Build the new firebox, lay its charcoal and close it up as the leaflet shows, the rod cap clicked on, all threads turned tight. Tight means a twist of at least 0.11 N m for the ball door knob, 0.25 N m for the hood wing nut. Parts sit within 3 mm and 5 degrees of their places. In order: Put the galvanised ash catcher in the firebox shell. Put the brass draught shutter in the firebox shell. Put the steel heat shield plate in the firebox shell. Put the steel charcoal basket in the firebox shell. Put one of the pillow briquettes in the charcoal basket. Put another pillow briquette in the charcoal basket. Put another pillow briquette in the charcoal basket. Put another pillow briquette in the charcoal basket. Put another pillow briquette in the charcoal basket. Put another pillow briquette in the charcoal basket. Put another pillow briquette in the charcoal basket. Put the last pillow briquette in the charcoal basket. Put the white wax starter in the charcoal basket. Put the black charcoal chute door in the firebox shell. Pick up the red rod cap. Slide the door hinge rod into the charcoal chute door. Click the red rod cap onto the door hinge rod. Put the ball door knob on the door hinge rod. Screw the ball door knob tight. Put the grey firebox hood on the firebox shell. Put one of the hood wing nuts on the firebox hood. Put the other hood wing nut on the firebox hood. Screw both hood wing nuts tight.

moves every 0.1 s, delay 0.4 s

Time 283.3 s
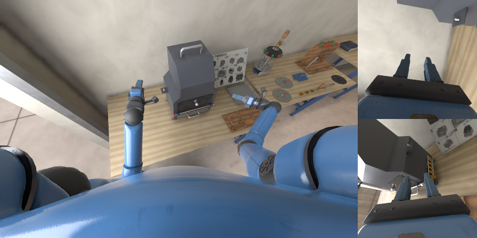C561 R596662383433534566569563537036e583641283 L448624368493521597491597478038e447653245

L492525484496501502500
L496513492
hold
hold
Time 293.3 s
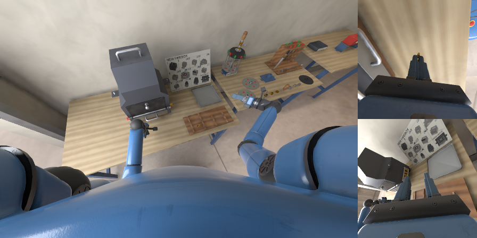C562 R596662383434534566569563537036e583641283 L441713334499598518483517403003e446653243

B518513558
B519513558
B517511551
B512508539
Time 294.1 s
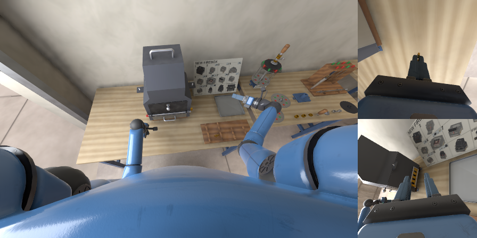C562 R597663382434535566569563536036e584641282 L442713333499598517483517403003e447653242

hold
hold
hold
hold
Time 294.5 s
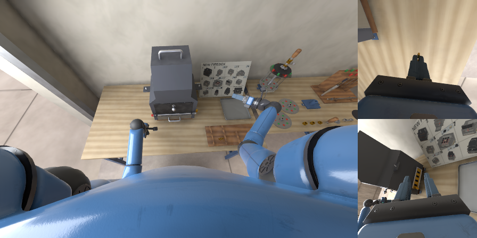C561 R596662383434534566569563537036e583641283 L441713334499598518483517403003e446653244

hold
hold
R498504493500496496492
R495510486500491491500
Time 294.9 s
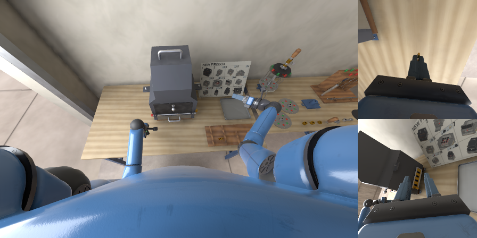C562 R596662383434534566569563537036e584641283 L441713334499598517483517403003e447653243

R493515479501486487500
R492519474501483484500
R491522471500482483500
R491524471500481483500
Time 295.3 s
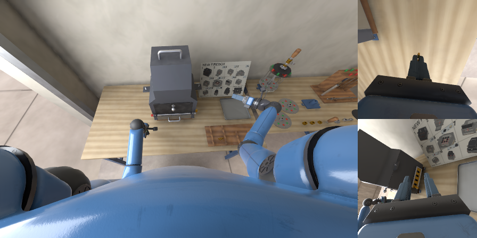C561 R596663382433536565569561538036e583641283 L441713334499598518483517403003e446653244

R490525471500481483500
R489526472500481483500
R489527472500481482500
R490527473500482482500
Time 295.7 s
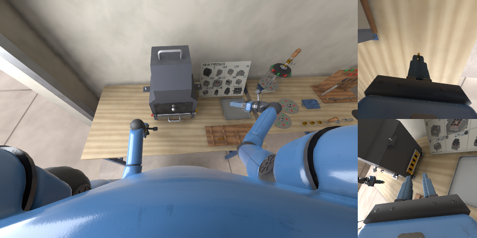C562 R592671371429551549570544556028e582642281 L441713334499598518483517403003e446653243

R490526474500482483500
R490526474500482483500
R491525474500482482500
R492524475501481482500
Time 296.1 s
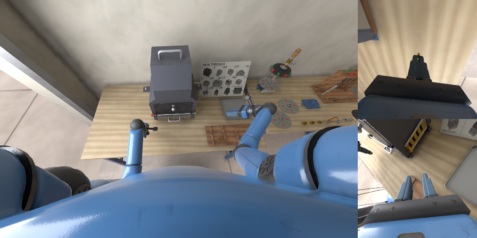C562 R588683358434570529560526575028e577645278 L441713334499598518483517403003e446653243

R494522475501481482500
R495520476501482483500
R497518477501482483500
R499516477501482483500
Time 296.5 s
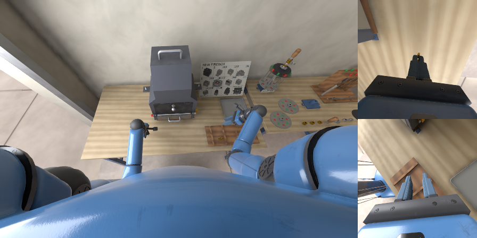C562 R584695346450586512542512590028e569648272 L441713334499598518483517403003e446653244

R500514479501482483500
R501514481500483484500
R502514486500487487500
R502512490501490491500
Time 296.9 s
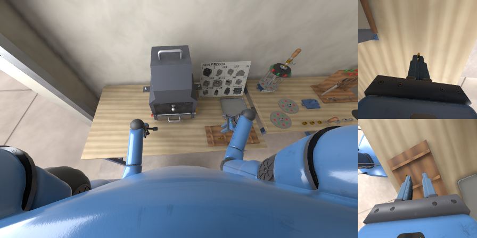C562 R581704336473596503516502599028e561651263 L441713334499598518483517403003e447653244

R501507495
R500502499500499499500
R500500500
R500500500
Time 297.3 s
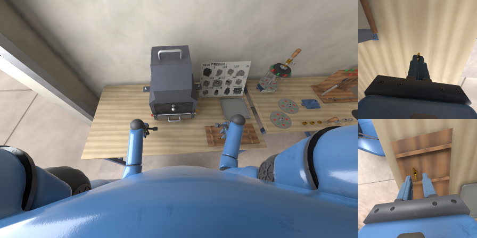C561 R582711328496600500492500600028e556653253 L441713334499598518483517403003e447653244

R500501500
R500509500
R500517499500501500500
R500518499
R500516500
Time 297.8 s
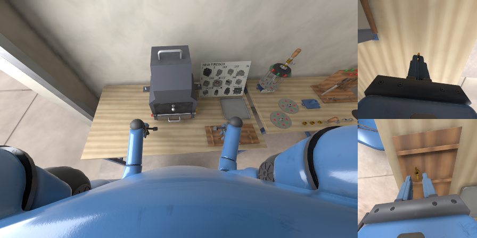C562 R582713326500600500487500599028e555653251 L441713334499598518483517403003e446653243

R500514501
R500513500
R500507499
R500502500
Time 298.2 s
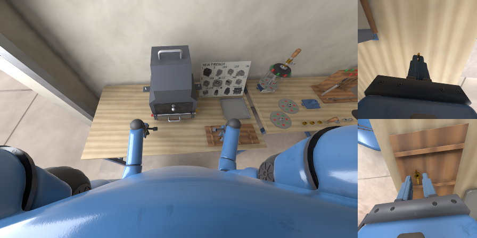C561 R582719326500600500488500599028e555653251 L441713334499598518483517403003e446653244

hold
R500500500500500500472
hold
hold
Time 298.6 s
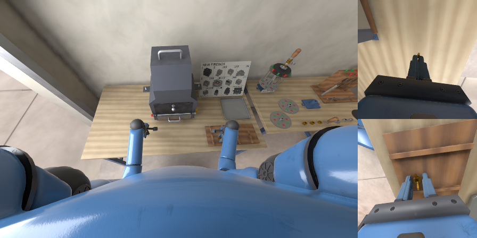C562 R582724326500600500488500599028e555653252 L441713334499598518483517403003e446653243

hold
hold
hold
hold
hold
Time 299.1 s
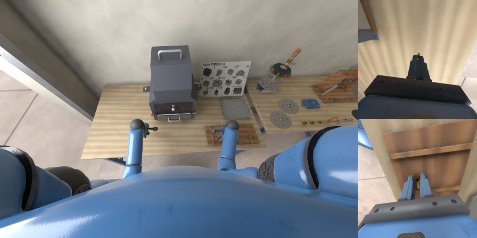C562 R582724326500600500488500599017e555653252 L441713334499598518483517403003e446653244

R500486499 L497486504501502501500
R500472501500499500500 L494472510501506502500
R501465508500494500500 L488463521502513504500
R503464516501488499500 L483460531502519507500
R504470526501482499500 L481463535502523508500
R503479533500477499500 L482468536501524508500
R501483535500474498500 L485472535500525508500
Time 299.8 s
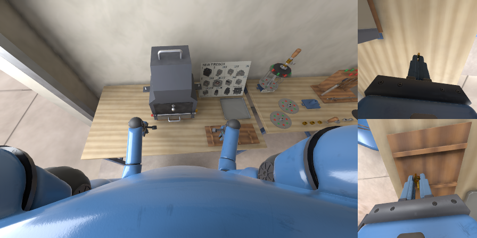C562 R582718326500600500487500599017e555653251 L440707336498598519479518404003e446653245

R500483536501473498500 L487474533499525507500
R498483535501474499500 L490476531498525507500
R496483535501474499500 L492476530498526507500
R494482535501474499500 L494477529498526506500
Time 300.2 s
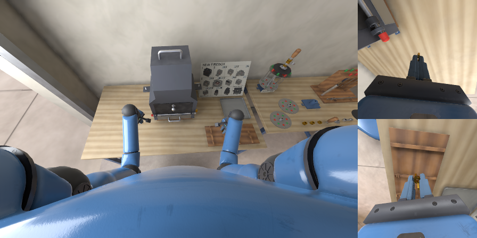C561 R584705337501600501462499592017e558652260 L432691350495597523446516417003e445651260

R491480535500474499500 L496478527497525506500
R489479534500474499500 L498478526497525505500
R487478533500474499500 L500478525496526505500
R485477532500474499500 L502478524496526505500
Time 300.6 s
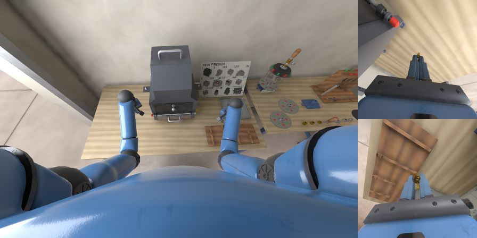C561 R583698353503600503428500569017e561649274 L427680365493597523417507444003e442646276

R483476531500474499500 L505479523496526504500
R481474531499474499500 L507479521495526503500
R478473530499474499500 L509479520495525503500
R476473528499473500500 L511479519495525502500
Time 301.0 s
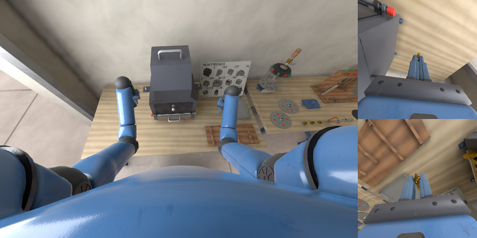C562 R578688368503600504406501535017e562643288 L426670377494598520402498481003e440639290

R474471527499473500500 L512480518494526501500
R472470525499474500500 L514481516494526501500
R469470523499474500500 L517482514495525501500
R467470522499474500500 L518485513495524500500
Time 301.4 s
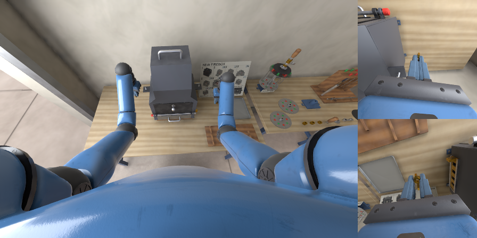C562 R569677382503600504400503495017e560635302 L429661386495599515402492520003e440630303

R466470520499475500500 L518490512494522499500
R466474518499476501500 L515498510495517499500
R467481516499478501500 L511504508497512499500
R474492513499484500500 L506504504499506500500
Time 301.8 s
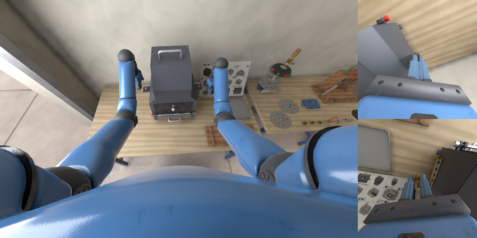C562 R557665393501600503411503455017e555625314 L436652394498600507418494557003e442619313

R483501510499490500500 L501501501500502500500
R492503505
R498501501500499501500
hold
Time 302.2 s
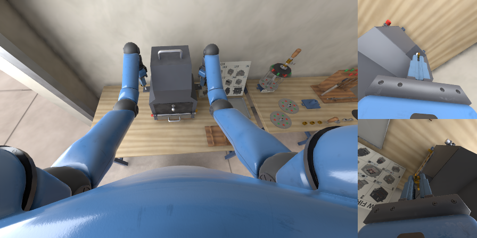C562 R542654402500600501433501426017e548613324 L442651399500600500437500577003e444609320

R501499499500500500500
R501500499 L500500499
R501506499 L500506499
R501511499501499500500 L501511499
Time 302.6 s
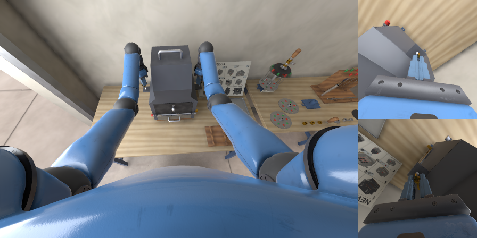C562 R537654405500600500440500420017e546609326 L443652399500600500438500579003e445609321

R501512499 L501512500500500501500
R501509500 L500509500
R501507500 L500508499
R500506500500504500500 L500507499501503500500
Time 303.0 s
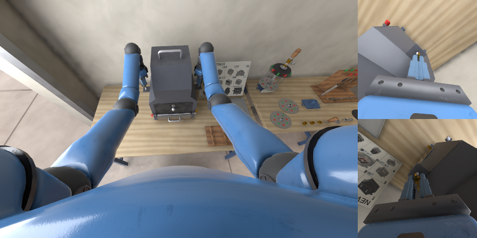C562 R537655405500600500440500420017e546609326 L443653399500600500438500578003e445609320

R500504500500520500500 L500503500501519500500
R500501500500536500500 L500501500500536500500
R500501500500544500500 L500501500499544500500
R500501500500542500500 L500501500500542500500
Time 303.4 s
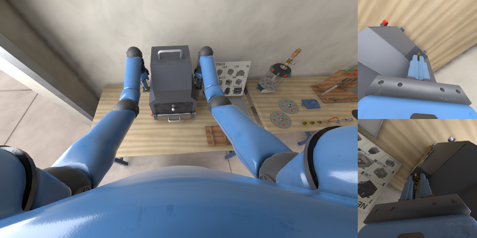C562 R538660405500600500441500419017e546610325 L443657399499600500438500579003e445610320

R500498500500526500500 L500499500500527500500
R500496500500509500500 L500497500
L500496500
hold
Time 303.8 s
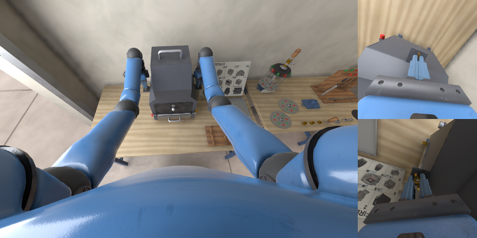C561 R538661405500600500411500455017e546611325 L443658399500600500479500598003e445610320

hold
R500497500500500500525 L500498500500500500539
R500499500 L500499500
hold
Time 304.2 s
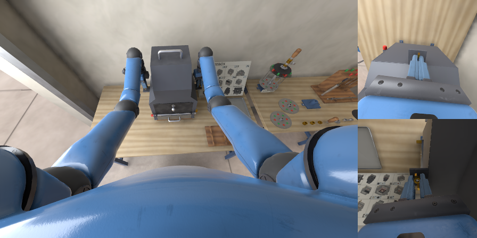C562 R538660404500600500403500476017e546611325 L443658398500600500502500600003e445611319

R500497500 L500498500
R500491500 L500493500
R500486499 L500489499500498500500
R500487499 L498491497500491500500
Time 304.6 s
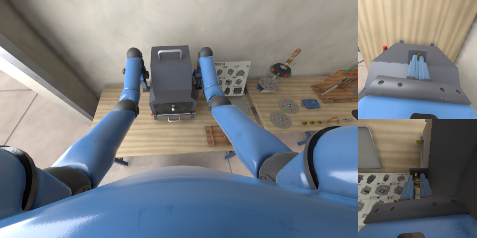C561 R538661404500600500403500476017e546610325 L443658399500600500502500600003e445610320

R500491501 L496496496500483500500
R501495504 L494500496500473500500
R501498506 L492501495500465500500
R501499508 L491500494500460500500
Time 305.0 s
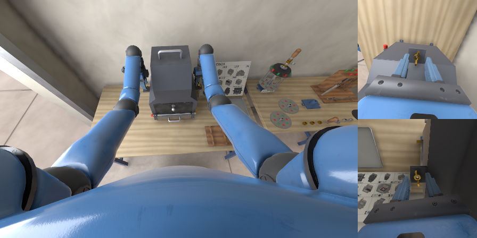C562 R538656405500600500403500476042e546610326 L443655399500600500499500600042e445610320

R501500509 L490500494500458500500
R501501507 L490500494500458500500
R500504504 L490499494500458500500
R500508502 L491499494500460500500
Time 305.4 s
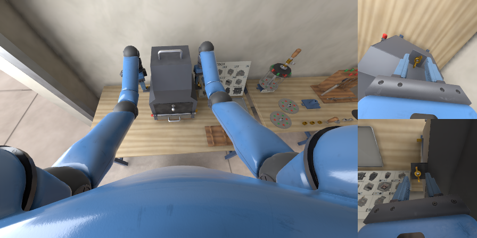C562 R538655407500600500403500476042e546607328 L440654397500600500456500590042e444612319

R500511500 L492500494500465500500
R500507500 L494501496500475500500
L496503498500484500500
L499508499500492500500
